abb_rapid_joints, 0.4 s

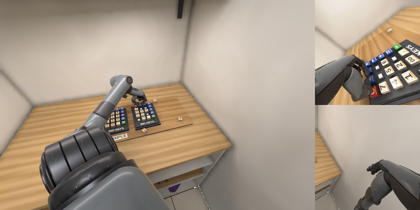R joints 95 68 -53 136 85 -98 89, 450 -54 408, 0 0 -100, 100 -1 0, 96, tips 17 -13 122, 29 106 123, 6 107 125, -18 107 121. L joints -9 45 34 90 68 -77 -40, 420 624 53, 0 0 -100, -97 24 0, 0, tips 18 -35 107, 25 -55 108, 6 -44 74, -13 -40 66. Torso joints 665. Base. Head 50 42. Camera 104 64 607, 48 57 -67, 76 -65 0
T_ROB_R: MoveAbsJ [94.8,67.9,-52.9,135.7,85.2,-98.2,88.8], vmax, fine, tool0;
T_ROB_R: g_MoveTo 96.0;
T_ROB_R: Set_thumb [16.9,-12.7,121.9];
T_ROB_R: Set_index [29.1,106.0,123.5];
T_ROB_R: Set_middle [5.6,107.0,124.6];
T_ROB_R: Set_ring [-18.0,106.8,121.1];
T_ROB_L: MoveAbsJ [-8.8,45.5,34.4,89.9,67.5,-77.3,-39.9], vmax, fine, tool0;
T_ROB_L: g_MoveTo 0.0;
T_ROB_L: Set_thumb [17.6,-35.2,106.8];
T_ROB_L: Set_index [24.7,-54.7,107.5];
T_ROB_L: Set_middle [5.6,-43.7,74.4];
T_ROB_L: Set_ring [-13.1,-40.3,66.1];
Set_torso [665.2];
Set_base [0.0,0.0,0.0];
Set_head [49.7,41.8];

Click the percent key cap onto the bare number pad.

T_ROB_L: MoveAbsJ [-8.5,45.5,34.1,89.0,67.9,-77.4,-40.6], vmax, fine, tool0;
T_ROB_L: Set_thumb [17.3,-36.2,108.1];
T_ROB_L: Set_index [24.8,-57.1,109.2];
T_ROB_L: Set_middle [5.6,-43.6,74.6];
T_ROB_L: Set_ring [-13.1,-40.2,67.1];
